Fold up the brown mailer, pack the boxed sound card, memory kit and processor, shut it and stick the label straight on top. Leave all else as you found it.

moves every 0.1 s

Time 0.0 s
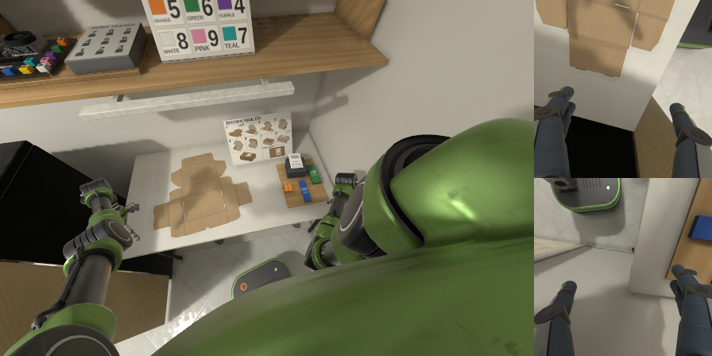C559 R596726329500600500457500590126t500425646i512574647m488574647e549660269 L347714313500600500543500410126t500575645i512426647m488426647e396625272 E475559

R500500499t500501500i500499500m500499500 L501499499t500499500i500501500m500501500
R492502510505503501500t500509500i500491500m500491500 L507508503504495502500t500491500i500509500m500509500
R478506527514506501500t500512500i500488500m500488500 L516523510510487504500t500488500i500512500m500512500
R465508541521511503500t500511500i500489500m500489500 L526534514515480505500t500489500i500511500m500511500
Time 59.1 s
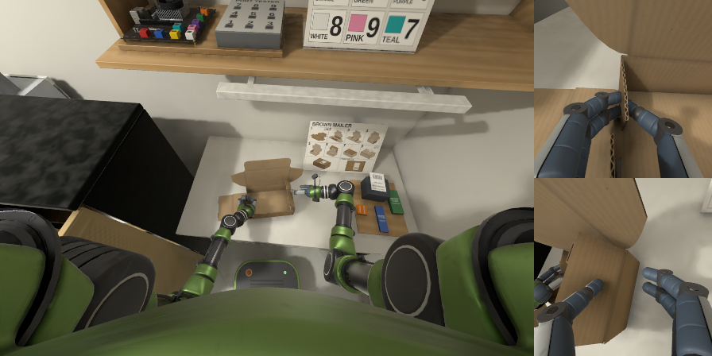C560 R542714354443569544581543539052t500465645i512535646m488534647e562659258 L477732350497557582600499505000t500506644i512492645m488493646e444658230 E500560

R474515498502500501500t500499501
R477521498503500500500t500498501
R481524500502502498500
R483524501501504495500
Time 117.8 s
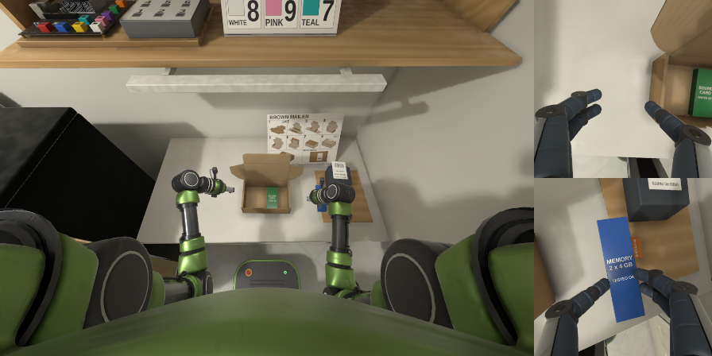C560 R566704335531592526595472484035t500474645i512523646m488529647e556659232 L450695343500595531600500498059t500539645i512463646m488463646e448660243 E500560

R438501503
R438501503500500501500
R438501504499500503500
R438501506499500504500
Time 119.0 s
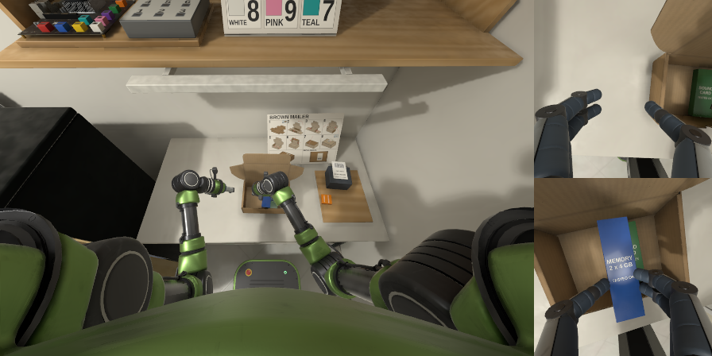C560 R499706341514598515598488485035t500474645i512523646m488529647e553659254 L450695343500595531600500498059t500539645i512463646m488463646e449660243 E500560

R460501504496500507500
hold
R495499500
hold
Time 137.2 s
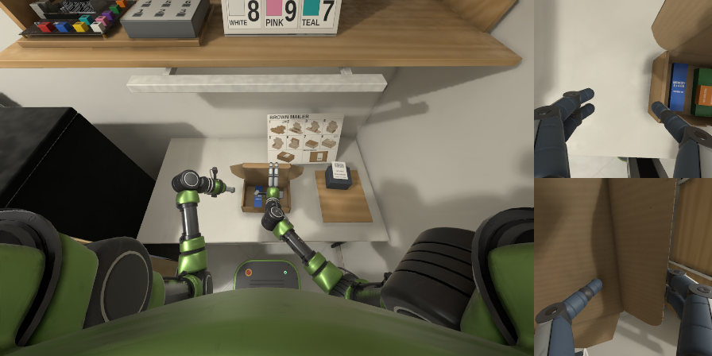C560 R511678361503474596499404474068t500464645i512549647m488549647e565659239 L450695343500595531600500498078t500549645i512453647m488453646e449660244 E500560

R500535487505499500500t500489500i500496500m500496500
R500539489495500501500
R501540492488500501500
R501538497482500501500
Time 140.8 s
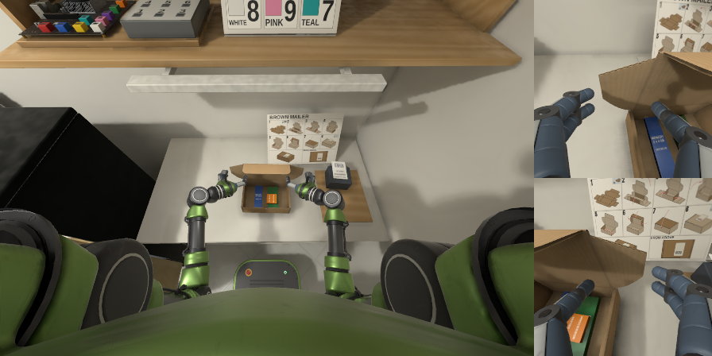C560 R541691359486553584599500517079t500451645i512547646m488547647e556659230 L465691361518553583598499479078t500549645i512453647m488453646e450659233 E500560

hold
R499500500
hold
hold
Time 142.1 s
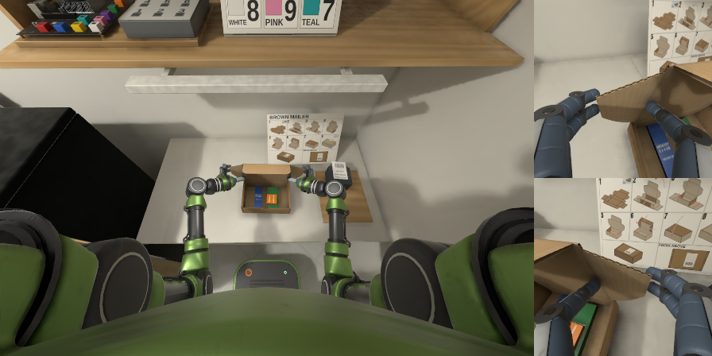C560 R540691366478553582597499526061t500461645i512539646m488540647e557660239 L466691368525553581595501470062t500540645i512461647m488461646e448660242 E500560

R485499489500522500500t500505500i500495500m500499500 L515499488500478500500t500495500i500505500m500501500
R484500488500525501500t500505500i500495500 L515499488500475499500t500495500i500505500m500501500
R483500490500524501500t500505500i500495500m500500499 L516499489501476499500t500495500i500505500m500501500
R483499493501518501500t500505500i500500501m500500499 L517499492501482499500t500495500i500501500m500501500
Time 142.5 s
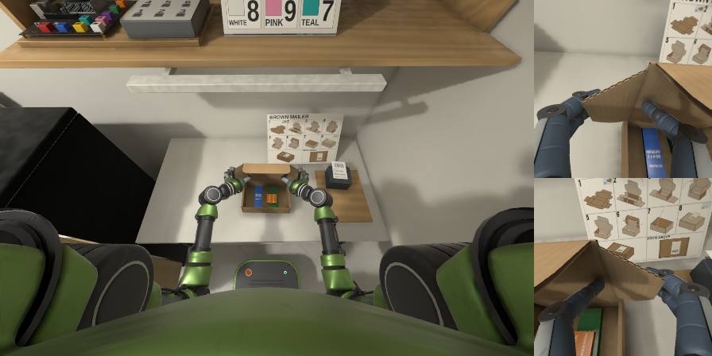C560 R535691364501554584600499499056t500467645i512536646m488544647e559659231 L470691366502554584600501497057t500534645i512464647m488456647e447659233 E500560

R483499495501512501500t500505500 L517499494501488499500t500495500i500501500m500501500
R484500497501507501500t500505500 L516500496501493499500t500495500i500501500
R486500497t500505500i500499499 L514500497t500495500i500501500m500501500
R490501497t500505500i500500499 L510500497t500495500i500501500
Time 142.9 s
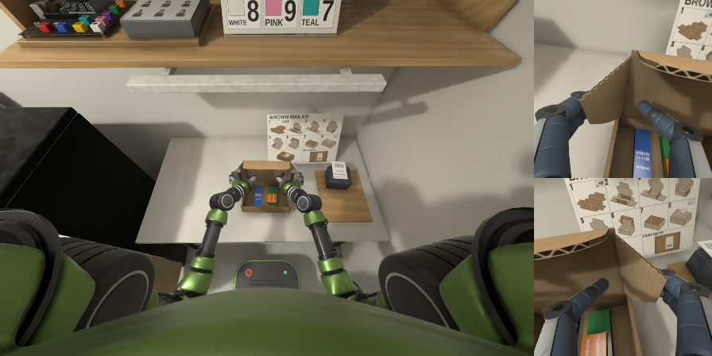C560 R530691363510553584599500488052t500473645i512539647m488545646e562658230 L475691364493553585600500508052t500528645i512462647m488456647e445659231 E500560

R494500497500499500500t500504500 L506500496500501500500t500495500i500501500
R496500496500498500500t500504500m500499501 L504500496500502500500t500495500i500501500
R498500496500497500500t500504500i500499500 L503500496500503500500t500495500i500501500
R499500496500497500500t500504500i500499500 L502500496500503500500t500495500i500501500
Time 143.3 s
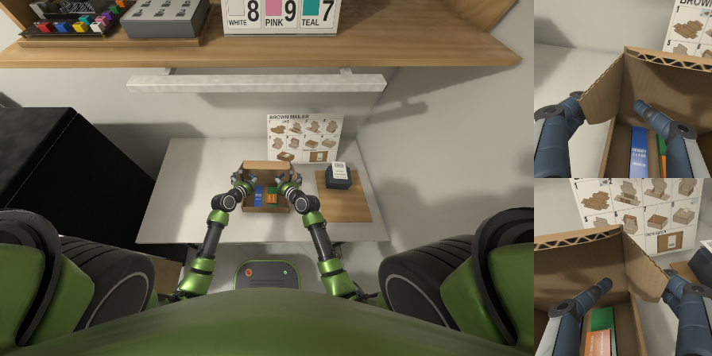C560 R528691361509553584599500489048t500478645i512541646m488545647e563658229 L477691363495553585600500506046t500522645i512461646m488456647e444659230 E500560

R500500496500496500500t500504500m500499500 L501499496500504500500t500495500i500501500
R500500495500495500500t500504500 L499500495500505500500t500495500i500501500
R501500495500494500500t500504500i500499500 L498500495500506500500t500495500i500501500m500501500
R502500495500493500500t500504500 L498500495500507500500t500495500
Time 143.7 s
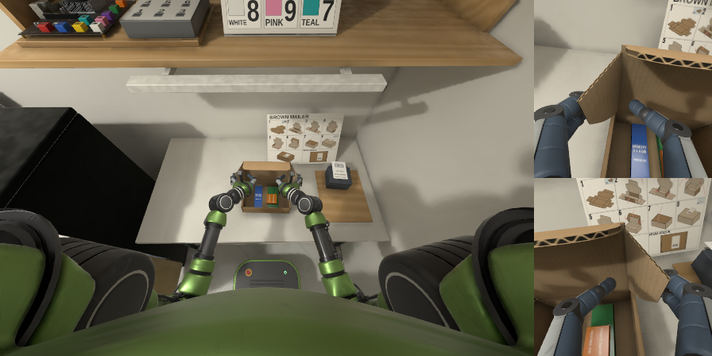C560 R528691360505553585600500494044t500482645i512541646m488545647e562658227 L477691361499553585600500502041t500517645i512461646m488456647e445658229 E500560

R502499495500492500500t500504500 L498499495500508500500t500495500
R502499495500492499500t500504500 L497499495500509501500t500495500
R502499495500491499500t500504500 L497499495500509501500t500495500
R503499496500491500500t500504500 L497499496500509500500t500495500
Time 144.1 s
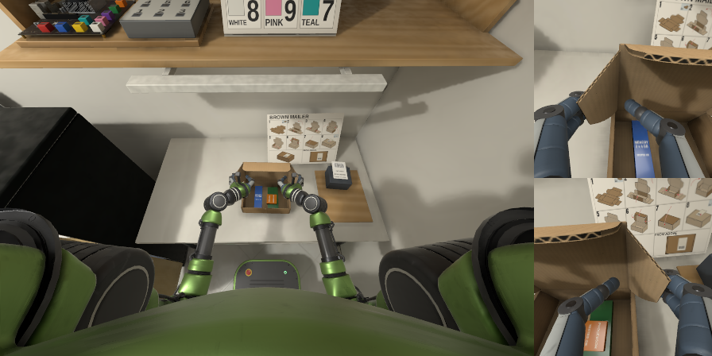C560 R529691358496553585600500505039t500487645i512541646m488545647e561658227 L476691360508553584600500490035t500510645i512461646m488456647e446658228 E500560

R503499497500492500500t500504500 L498499497500508500500t500495500
R501499498500494500500t500504500 L499499498500506500500t500496498i500505500m500505500
Rt500504500 Lt500492495i500510499m500510500
Rt500500499 Lt500488492i500514498m500514499
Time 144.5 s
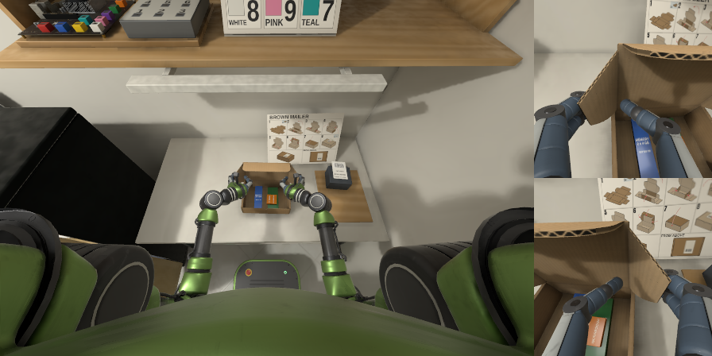C560 R529691358489553584599500513034t500492645i512541646m488545647e560658227 L476691359515553584598500482026t500504643i512463646m488458647e447659229 E500560

Rt500505497i500494500m500494500 Lt500491494
Rt500510494i500489499m500489499 Lt500492497i500511498m500511498
Rt500513494i500486499m500486499 Li500509499m500509499
R500499499 Lt500496500i500509499m500508499
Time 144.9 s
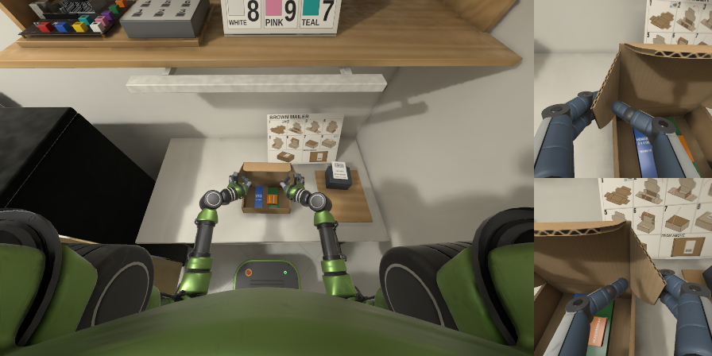C560 R529691358489553584599500513019t500501640i512535646m488539646e560658227 L476691359515553583598500482005t500493638i512473645m488470645e447659229 E500560

Rt500507498i500489499m500489499 Lt500496500i500508499m500507499
Rt500505499i500490498m500491499 Lt500495500i500508499m500506499
Rt500505499i500490498m500491499 Li500508498m500506499
Rt500505499i500491498m500492499 Li500509498m500507499
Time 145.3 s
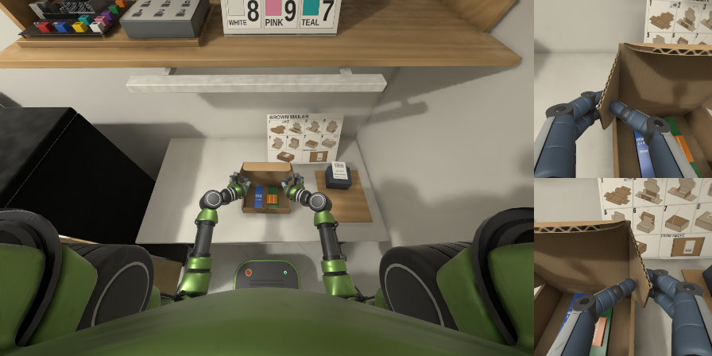C560 R530691358489553584599500513003t500509638i512527645m488529645e560658227 L476691359515553583598500482000t500490639i512475645m488473645e447659229 E500560

Rt500504500i500491499 Lt500497498i500510498m500508499
Ri500491499m500494499
R496500499500501500500t500503499m500494499 L504500499500499500500
R492501499500503500500i500490498m500493499 L510501498500497500500
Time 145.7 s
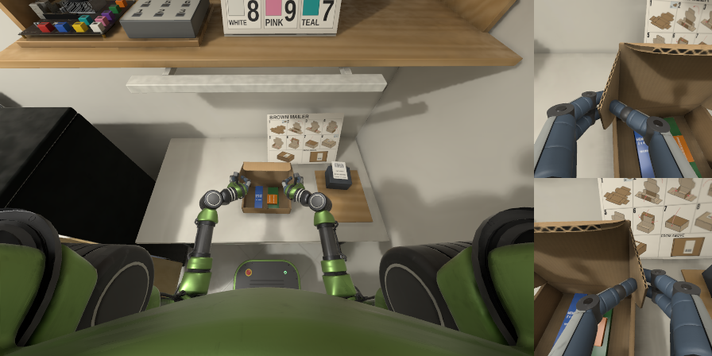C560 R529691358489553584599500513000t500511639i512526646m488527645e560658227 L476691359514553584599500483000t500490639i512476646m488474646e447659229 E500560

R488502498500504500500 L515502498499496500500i500510497
R485503497500504500500 L517502497499496500500
R488505493503502500500i500489497 L514505493503497500500t500495497m500506498
R492509488507501500500t500504497m500495499 L509508487508499500500i500512497m500505499
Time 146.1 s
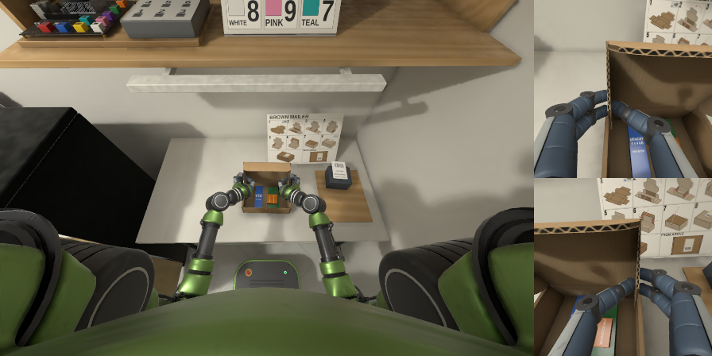C560 R525692358493552585600499508000t500509640i512527646m488525645e562658227 L480691359510553584599501488000t500491640i512474646m488475646e445658228 E500560

R496512483511500500500t500505497i500487497m500496499 L504512483512500500500i500513497m500504499
R497515480513500499500 L502515480513500500500
R498517481514499499500t500506496 L501517481513500500500
R499518482514499499500m500497499 L501518482513500501500
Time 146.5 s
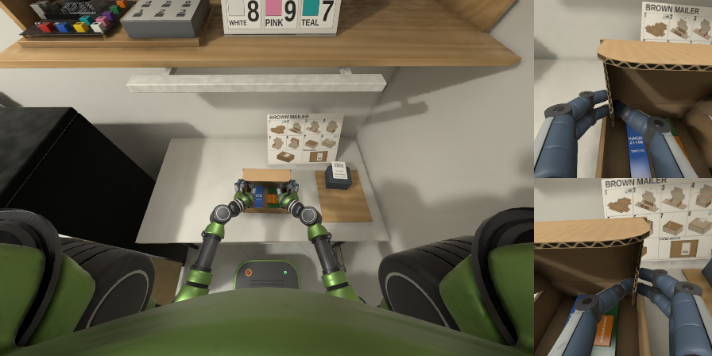C560 R525695352494539592600497507001t500509640i512528646m488525645e564656220 L481695353509539592599502489000t500492641i512473646m488476646e443656221 E500560

R499520484513500499500 L501520484514500501500t500493495m500503499
R499521486513500499500 L501521486514500501500
R499523488513500499500 L501523487513500501500
R499524489514500499500m500498500 L501523489513500501500
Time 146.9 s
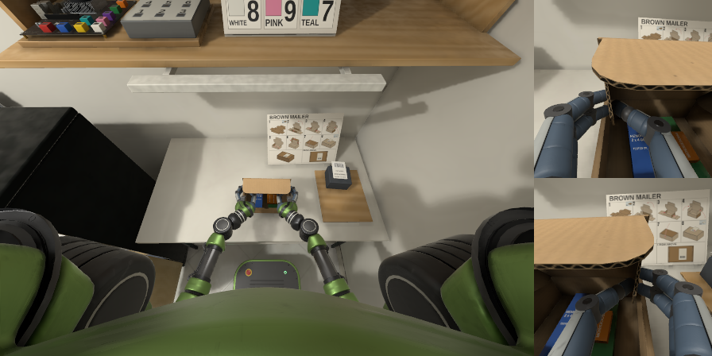C560 R524700348495525597600495507001t500509640i512528646m488525645e567655217 L481700348508524597599505490000t500492641i512473646m488476645e441655218 E500560

R499524491514500499500t500507495 L501524491513500501500
R499524492513501499500 L501524492513500501500
R500518495510501499500 L500519495510500501500t500492495
R500511497 Lm500502500
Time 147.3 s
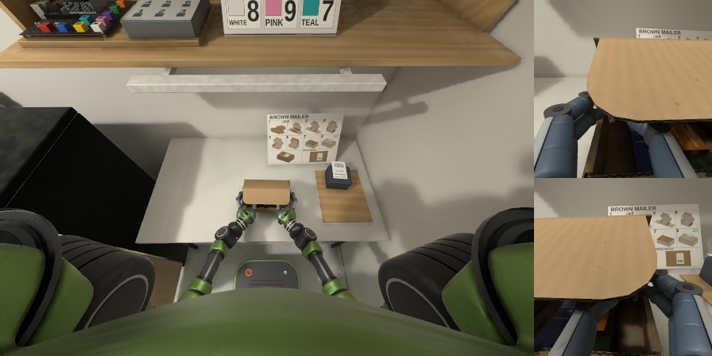C560 R524708344496507600600493504000t500509640i512528646m488525646e567656220 L481708344508507599599508492000t500492640i512473646m488476645e441656220 E500560

hold
R499502500t500507495
Lt500492494
Lt500493495i500513498
L500501500t500497498i500506499m500501500
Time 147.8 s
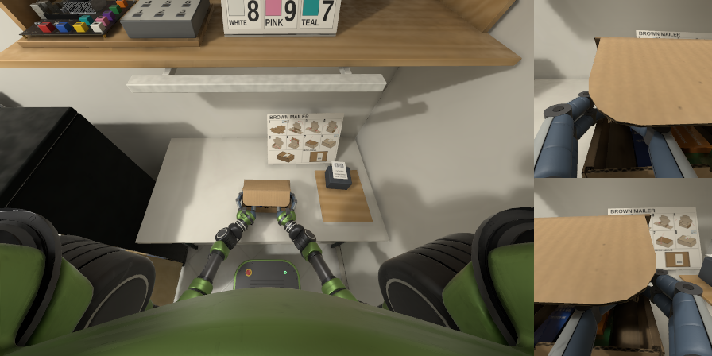C560 R525709343497505600600492504000t500509640i512528646m488525646e567656221 L481709344508505600599508492000t500491640i512473646m488476646e441656221 E500560

L499501500t500501500i500500501m500499500
L498501500t500502500i500498500m500498500
L498501500t500503500i500497500m500497500
Rt500507495 L498501500500500500500t500504501i500497500m500496500
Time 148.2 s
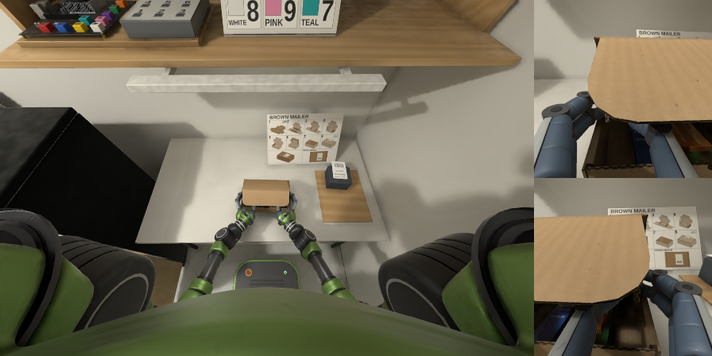C560 R524709343496505600600492504000t500509640i512527646m488525646e567656221 L480709344508506600599508492005t500493640i512469646m488473646e441656220 E500560

Ri500488498 Lt500518503i500491500m500490500
L499500490498502500500t500534504i500481500m500480500
L498499475496505500500t500530504i500479499m500478500
Rt500507495 L497498463494507500500t500525502i500483499m500482499
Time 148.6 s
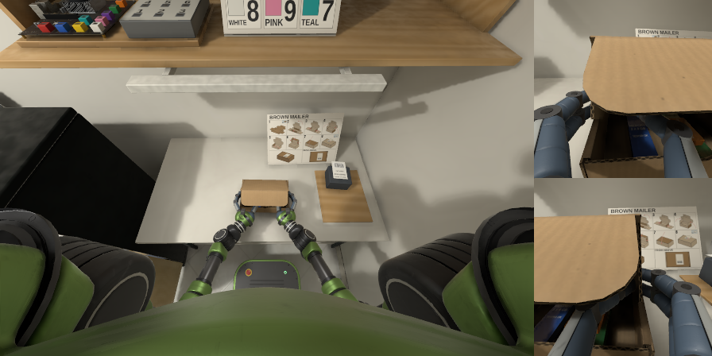C560 R524709343496505600600492504000t500510639i512526646m488525646e567656221 L480709341510508599599508489051t500522645i512453647m488455646e441655217 E500560

Ri500490498 L497498458493507501500i500498500m500496500
L497498458492507501500t500508500i500506500m500506500
L497498458492507501500i500510501m500511501
L497499468494506500500i500510500m500511500
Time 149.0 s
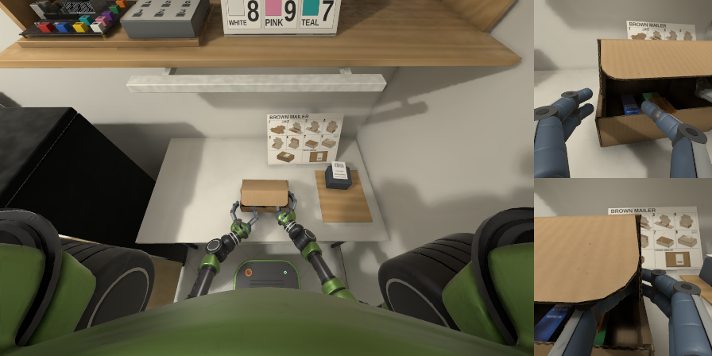C560 R524709344496505600600492504000t500510639i512526646m488526646e567656221 L479708326518517597598507480065t500535646i512452646m488454646e443650204 E500560

Li500509500m500509500
Rt500508495 Li500508500m500508500
Li500507500m500506500
L500500500i500506500
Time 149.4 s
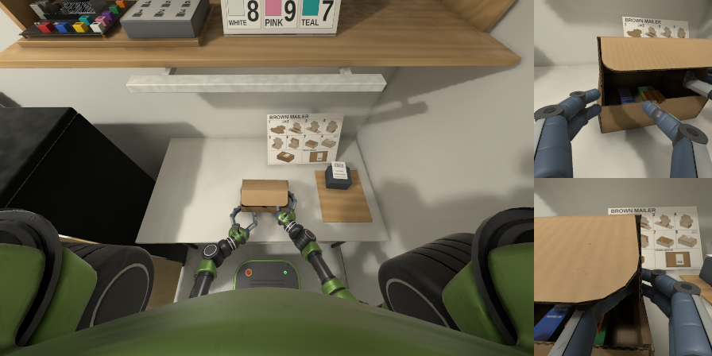C560 R524709343496505600600492504000t500510639i512526646m488526646e567656221 L478708322521520596597507477055t500535645i512462647m488464647e445648201 E500560

Lt500498500i500501500
L498495496494498499500t500495500i500505500m500505500
L496487491485496497500i500505500
L494479488478494495500t500495500m500505500
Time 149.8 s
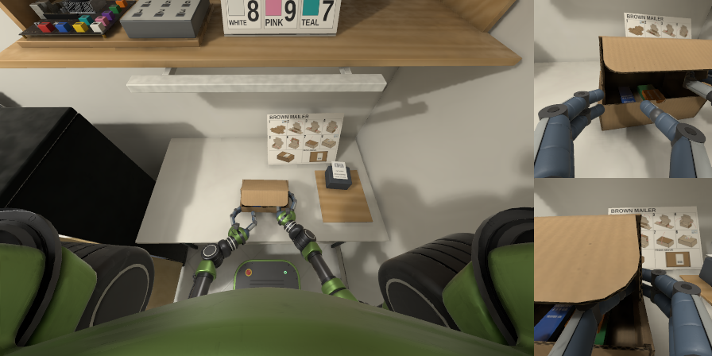C560 R524709343496505600600492504000t500510639i512526646m488526646e567656221 L478707320520526594598504478047t500532646i512467647m488468647e444647198 E500560

L494475487475493494500t500496500i500505500m500505500
L496469491474494494500i500505500m500504500
L500461495473496495500t500496499i500503499
L506453506473500497500t500499500i500501500m500501500
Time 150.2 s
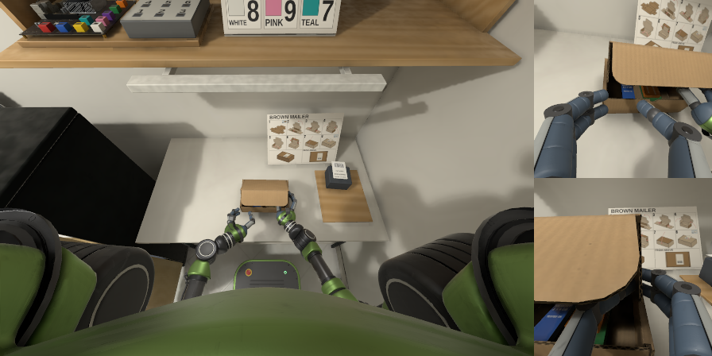C560 R524709344496505600600492504000t500510639i512526646m488526646e567656221 L477697317517553583599491485038t500528645i512472646m488473646e443642191 E500560

L512449518474504499500i500501500m500501500
L518456533475506502500
L523468546476506505500
L526482555478505507500
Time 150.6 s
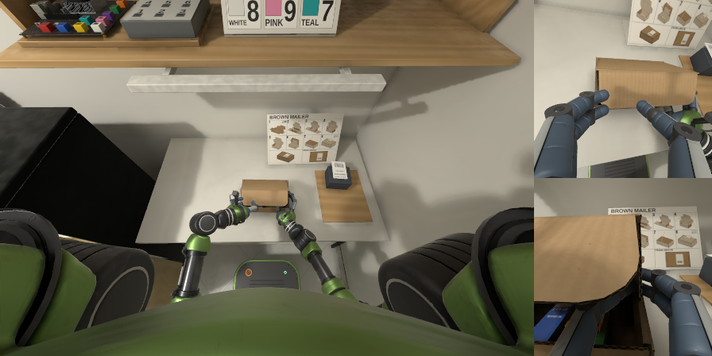C560 R524709344496505600600492504000t500510640i512526646m488526646e567656221 L483682326520575563598488483037t500527645i512473646m488473646e443652210 E500560

L528492560480505508500
L529502559481505509500
Rt500508494 L529511556482505510500
L523520536486503508500
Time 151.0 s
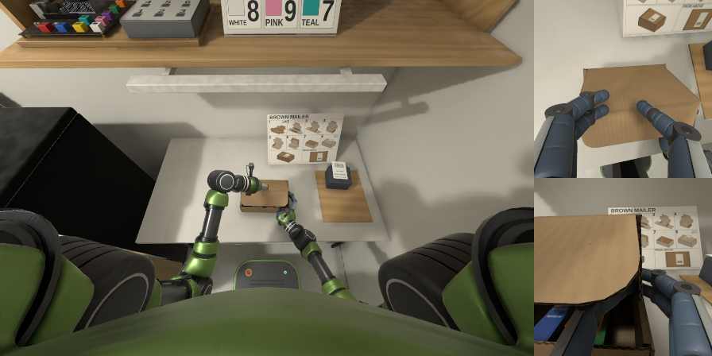C560 R524709343496505600600492504000t500510639i512526646m488526646e567656220 L493682346514590542598494479037t500527645i512473646m488473646e448660247 E500560

L513527511492502504500
L504524494
L500514492
hold
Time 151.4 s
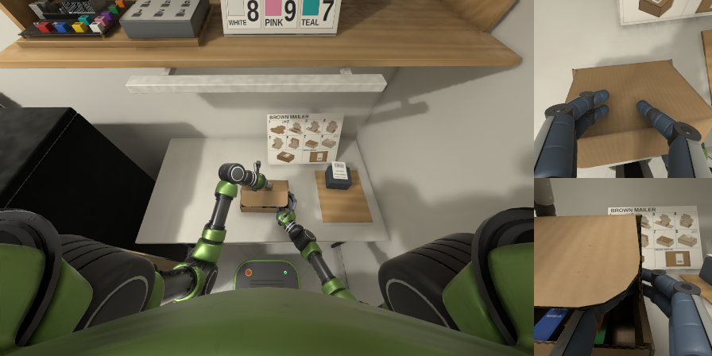C560 R524709343496506600600492504000t500510639i512526646m488526646e567656220 L496690348511593535597497478037t500527645i512473646m488474646e450660252 E500560

hold
hold
R501499500i500490498 L500502498500500500500
R502499499t500503498i500496500m500499500
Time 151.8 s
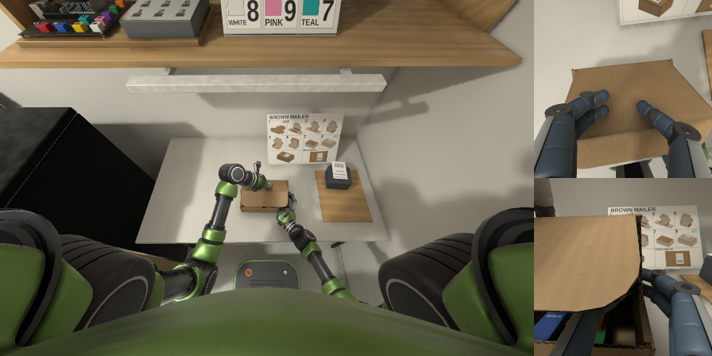C560 R524709343496506600600492504000t500510639i512526646m488526646e567656220 L496690348511593535597497478037t500527645i512473646m488474646e449660252 E500560

R503499499t500499500i500501500m500501500
R503499499t500498500i500502500m500502500 Lm500499501
Rt500498500i500503500m500504500 Lm500498501
R501499497500499499500t500497500i500505500m500505500
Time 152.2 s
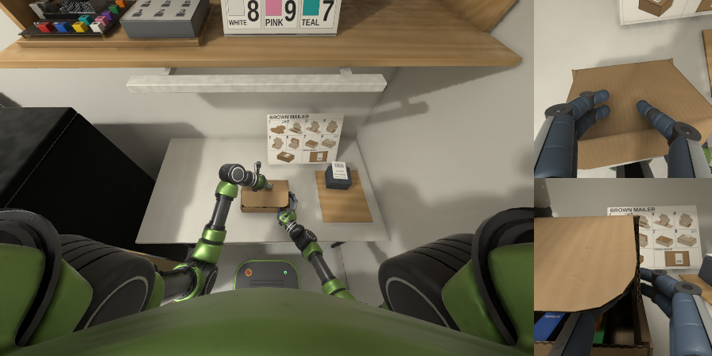C560 R525709343496506600600492504004t500506640i512528646m488528646e566656220 L496690348511593535597497478036t500527645i512473646m488475646e450660252 E500560

R501499485498496499500t500481502i500510500m500510500
R502498471495492499500t500466503 Lm500497501
R502498460493490500500t500470504i500505501m500505501
R502498457493489500500t500483503i500499501m500499501 Lm500497501
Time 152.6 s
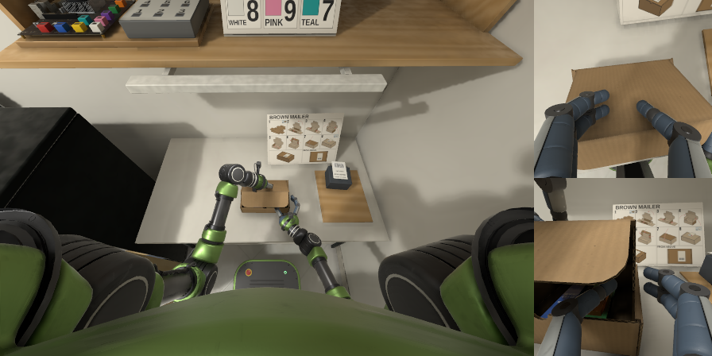C560 R526709335489511599599492512041t500478644i512536646m488536646e566653212 L496690348511593535597497478037t500527645i512473646m488474647e449660252 E500560

R501498457493489499500i500496500m500496500 L499500498
R501497459492489500500i500494500m500494500
R501492464489494504500i500493500m500493500
R498486471485499508500i500493500m500493500
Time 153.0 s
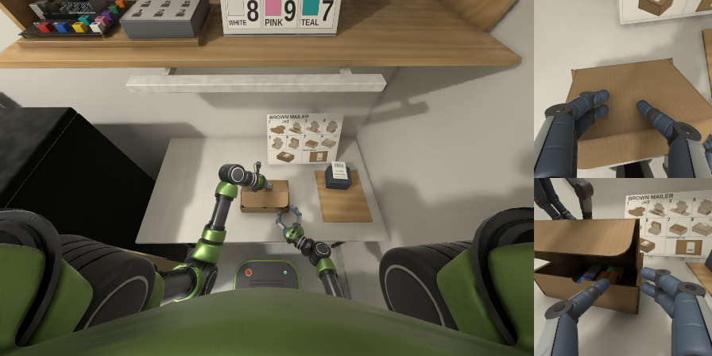C560 R526708321477520595597495524041t500473645i512531647m488531647e562648200 L496690348511593535597497478037t500527645i512473646m488473647e449660252 E500560

R486476480482502509500
R473468488482501508500m500498500
R461462496484499506500i500499500 L500500498
R456462504486498505500 L501501498m500499500
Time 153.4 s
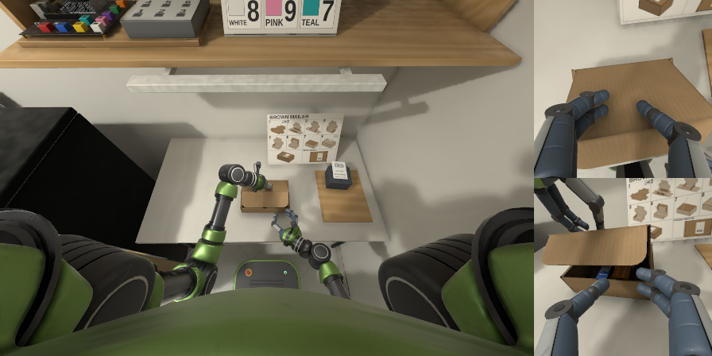C560 R518699316475538589597509523037t500473645i512527647m488527647e576644196 L496690348511593535597497478037t500527645i512473646m488472647e449660252 E500560

R458471516489497503500 L500502497
R464484526492498502500 L500502497m500501500
R477499525495498501500
R489511518497499501500 Lm500502500
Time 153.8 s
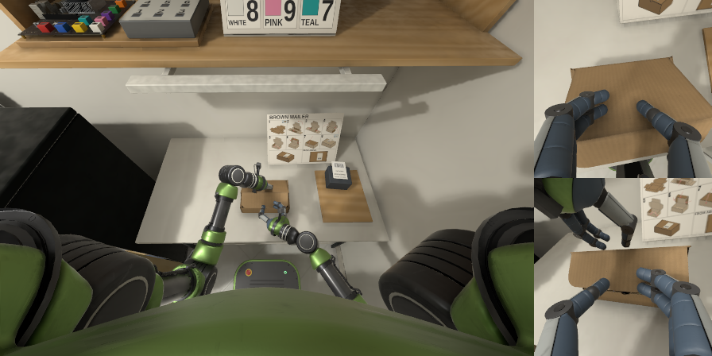C560 R505692323472547584596515524037t500473645i512526647m488527647e580649207 L496691347511593535597497478038t500527645i512473646m488472647e449660251 E500560

R497517511 L500502497m500502500
R500521507 L500503495m500502500
R500529502 L500504495
R500535498 L500504495
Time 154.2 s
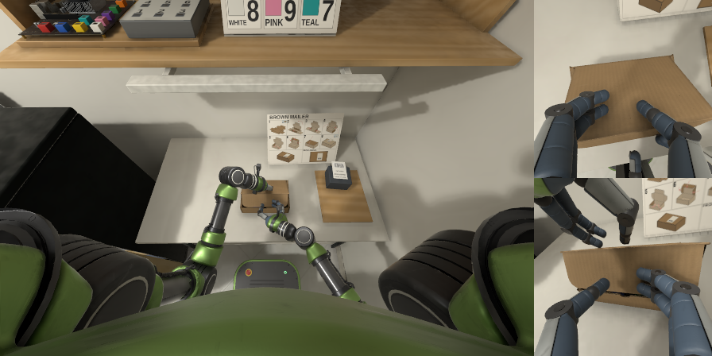C560 R505699326471548583596515525036t500473645i512526647m488526646e577651211 L496692346511593535597497478037t500527645i512473646m488473647e449660250 E500560

R500530499 L500504495m500502499
R500520502 L500505495
R500510503i500502501 L499507494
R500506500i500503501 L499510492
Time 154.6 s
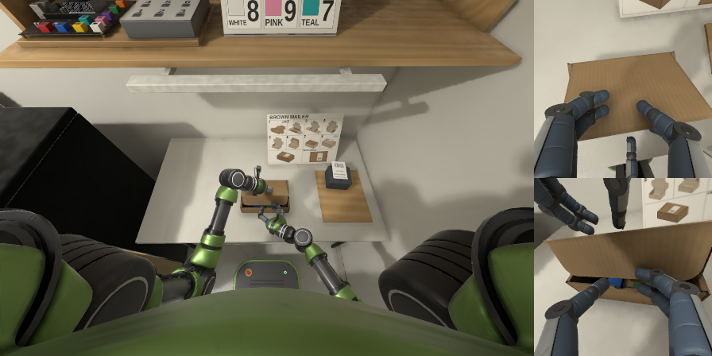C560 R505708326471548583596515525036t500473645i512524646m488526647e575652213 L496694345511593535597497478037t500527645i512473646m488474646e448660248 E500560

R500503498 L500512491m500501500
R500502497 L500513490
R500501497i500504501 L500510493
hold
